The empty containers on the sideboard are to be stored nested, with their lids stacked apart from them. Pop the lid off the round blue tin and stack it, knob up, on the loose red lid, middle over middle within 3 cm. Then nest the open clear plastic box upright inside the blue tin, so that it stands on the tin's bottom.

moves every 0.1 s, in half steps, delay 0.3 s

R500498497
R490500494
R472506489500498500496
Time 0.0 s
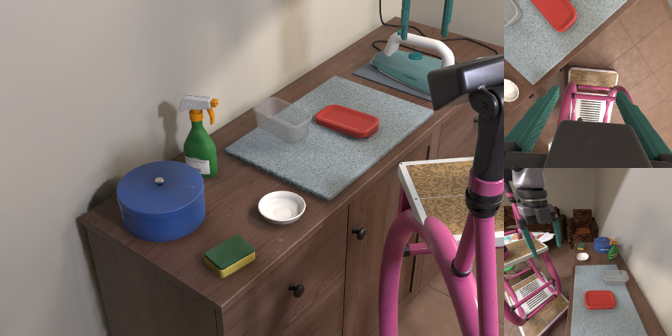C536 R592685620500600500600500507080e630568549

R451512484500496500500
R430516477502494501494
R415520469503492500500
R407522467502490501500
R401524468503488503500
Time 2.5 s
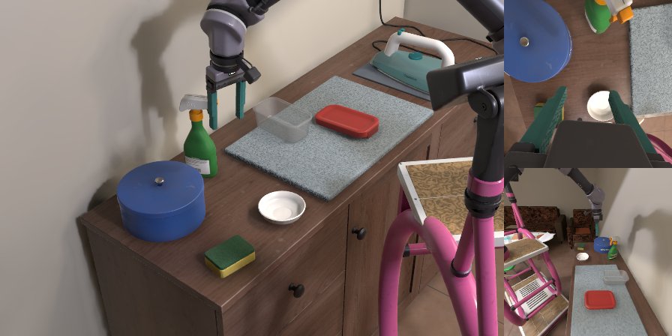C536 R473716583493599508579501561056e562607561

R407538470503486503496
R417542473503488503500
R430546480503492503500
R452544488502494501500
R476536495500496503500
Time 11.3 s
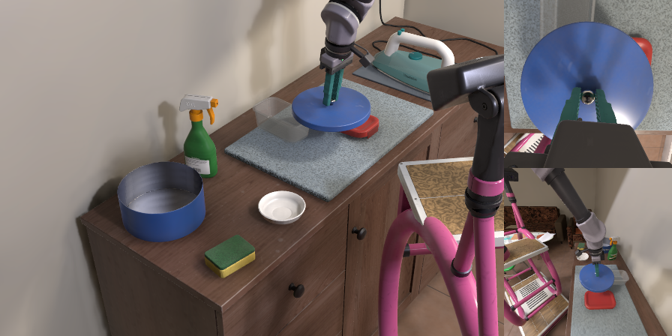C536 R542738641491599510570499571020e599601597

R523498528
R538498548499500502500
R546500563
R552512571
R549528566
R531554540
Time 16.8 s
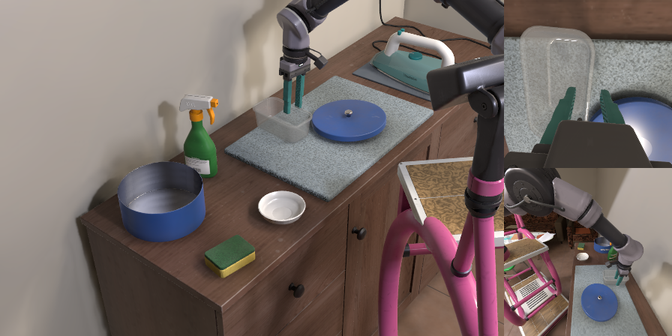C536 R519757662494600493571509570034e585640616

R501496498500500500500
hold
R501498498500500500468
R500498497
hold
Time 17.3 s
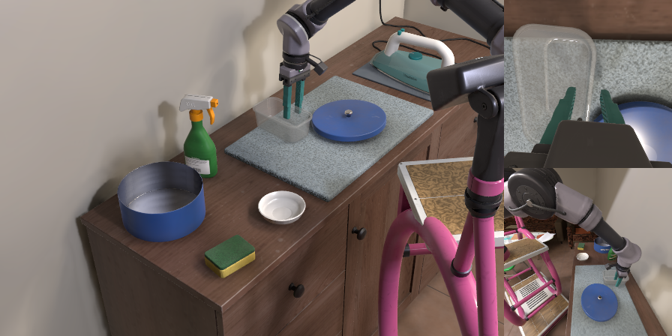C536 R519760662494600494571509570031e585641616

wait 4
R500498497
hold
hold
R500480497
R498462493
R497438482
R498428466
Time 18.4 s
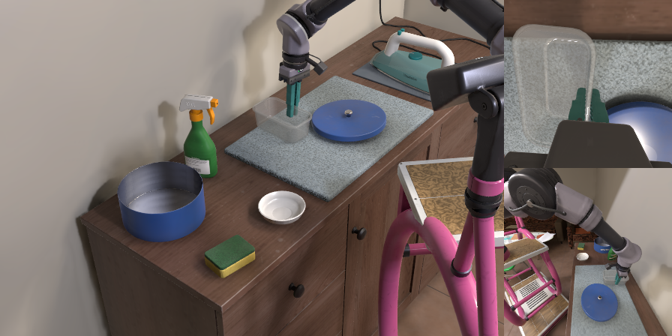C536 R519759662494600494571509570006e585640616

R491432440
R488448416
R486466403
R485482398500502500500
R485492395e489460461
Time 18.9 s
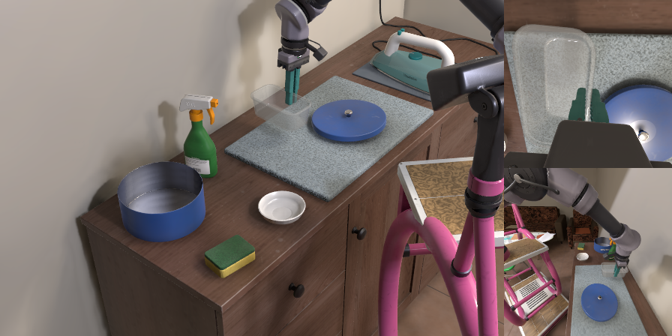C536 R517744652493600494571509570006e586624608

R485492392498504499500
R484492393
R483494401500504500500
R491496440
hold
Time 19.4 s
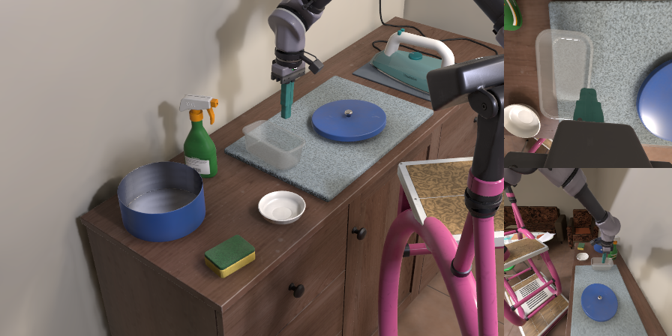C536 R512740624494600494572509569000e582612596

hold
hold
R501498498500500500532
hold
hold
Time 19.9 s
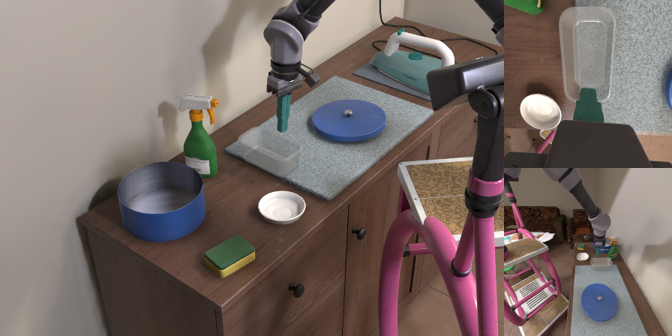C536 R510740614494600494573509568000e581610593

hold
hold
hold
hold
hold
R500500503
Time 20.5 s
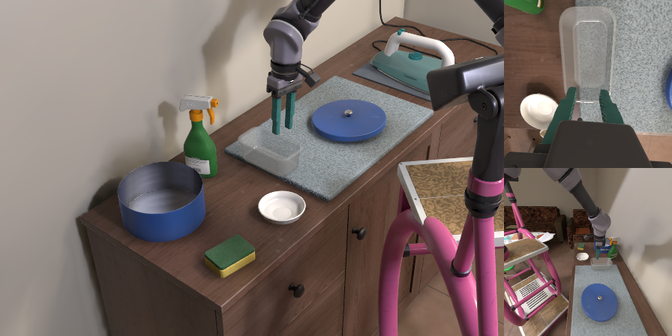C536 R510740614494600494573509568032e581610593

R500506513500496500500
R499516528500492500500
R499526544500490500500
R497538550500490500500
R497552540500490500500
R496556526502492501500
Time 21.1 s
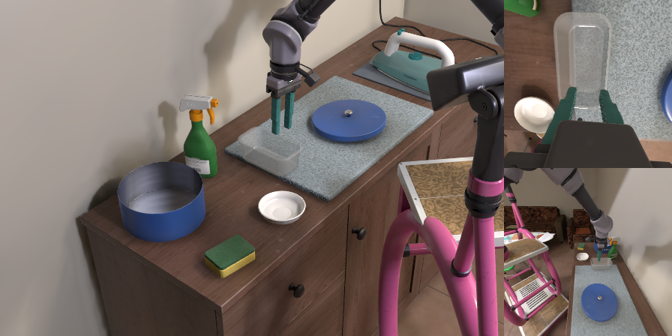C536 R510744620494600494570509571032e580615597

R496546510
R498536499
R500526497
R500518497500500500500
R500506497
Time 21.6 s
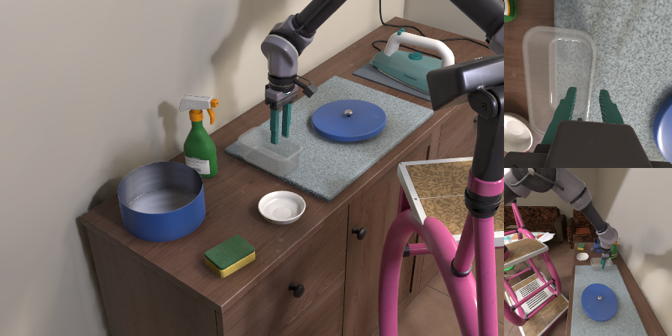C536 R509757626494600494566509575032e577626603

R501500498
R501498498500500500468
hold
hold
hold
hold
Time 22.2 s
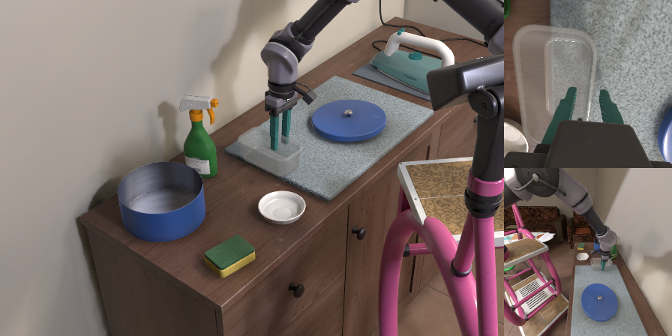C536 R509760626494600493566509575032e576628603

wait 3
R501480498
R501460496
R501438490
R499422480
R497414461500502500500
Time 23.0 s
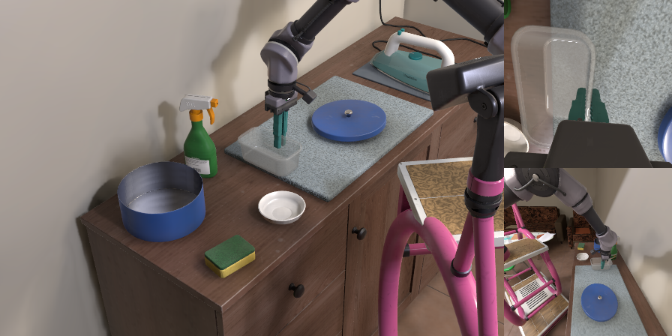C536 R509757626494600493566509575006e577625602

R494420439500504500500
R491442418500504500500
R490466404500506500500
R480486398498506499500
R466496402498506499500
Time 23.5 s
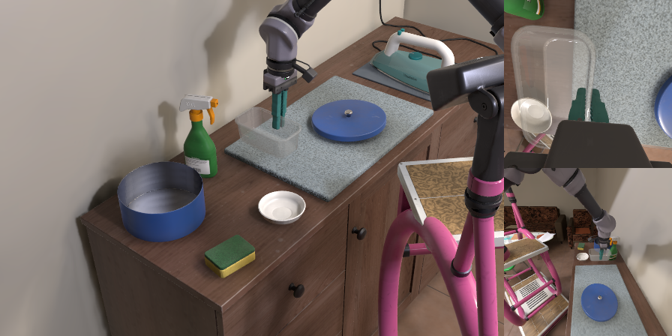C536 R508738615494600494567509574006e580610592

R444500415500508500500
R425500428499508502500
R411500447499506502500
R404500465500506500500e445548479
R399500476502506501500
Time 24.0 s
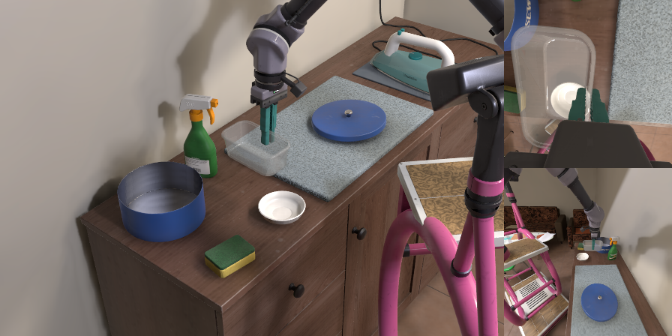C536 R497736590494600494572508569006e570608579

R395500484500508503500
R395500486500508503500
R399502489502506501500
R406502490502506501500
R417502492500506503500
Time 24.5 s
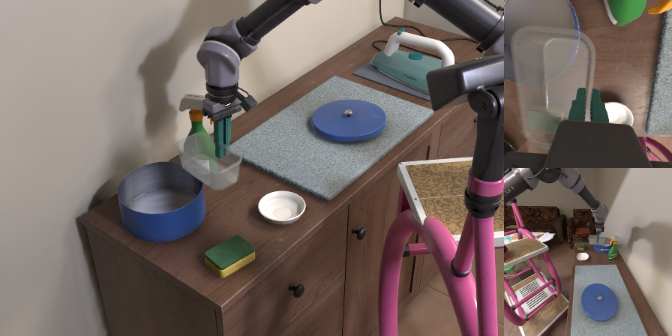C536 R469736583494600494576509564006e554625572

R440504493500504503500
R464504496
R483500498
R496498499
hold
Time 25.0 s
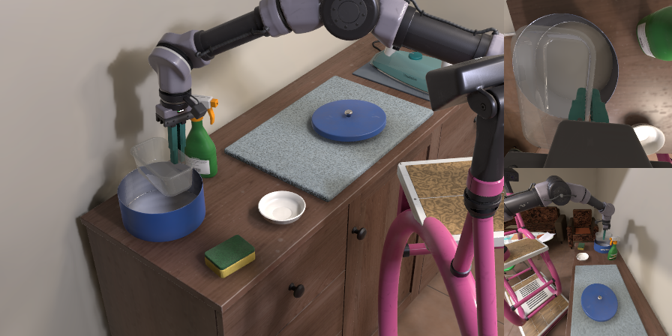C536 R448738581493600494579509560006e542646565

hold
hold
hold
R503496500
R504496501
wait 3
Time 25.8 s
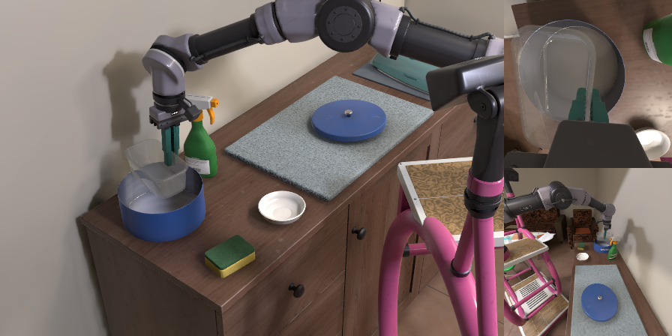C536 R446738581493600495579509560006e542647565

R501510498
R501526498
R501546498
R501558498
R501564498
R501562498
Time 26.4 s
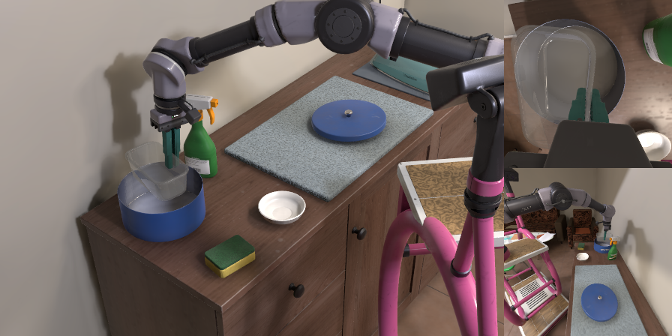C536 R446743581493600495579509560006e541651565

R501552498
R501538498
R503526500
R504516498
R503510500
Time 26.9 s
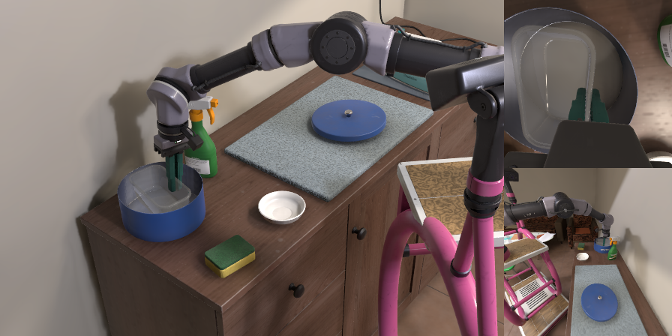C536 R446760581493600494579509560006e539662565

R501504498500500500516
hold
hold
hold
hold
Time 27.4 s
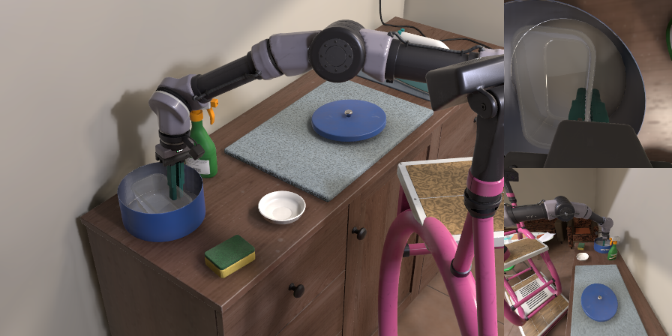C536 R446763581493600494579509560006e539664566

hold
R501482498
R501464498
R501442498
R503426500
R507410498
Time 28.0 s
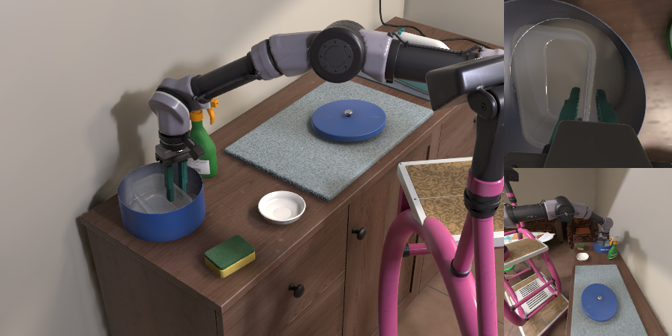C536 R446762581493600494579509560022e539661565

R514406496500500500510
R532410491e529410509
R550424485500500500534
R561444484
R561462481498500499540
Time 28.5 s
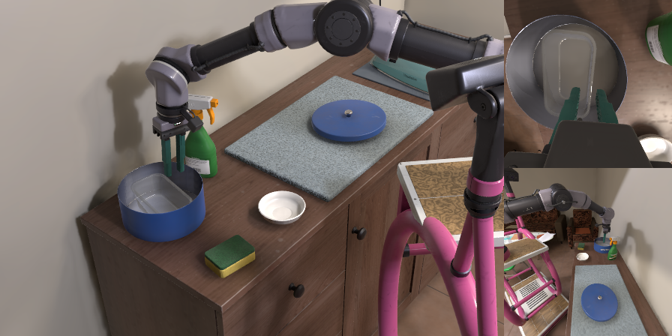C536 R448740581492600495579509560022e544642566

R549476486500500497524
R532486491
R518494494500500500500
R507496498
hold
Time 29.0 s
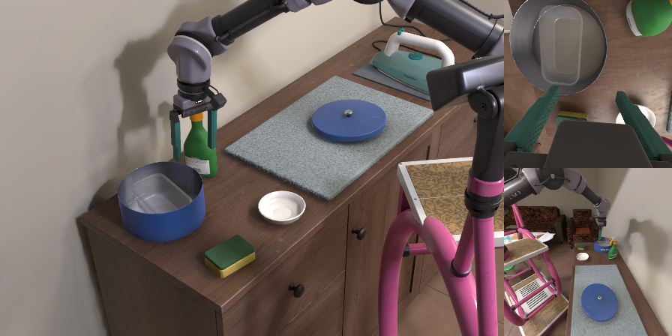C536 R462729577493600495579509560080e553623567

hold
hold
hold
hold
hold
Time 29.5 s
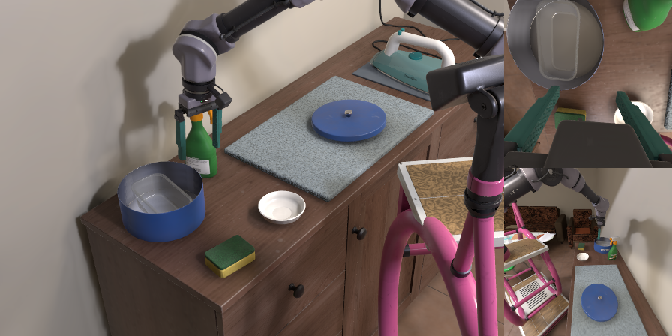C536 R463729577493600495579509560080e554622567

hold
hold
hold
hold
hold
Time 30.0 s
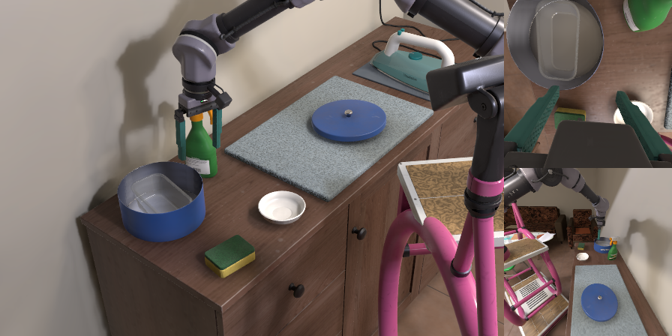C536 R463729577493600495579509560080e554622567

done
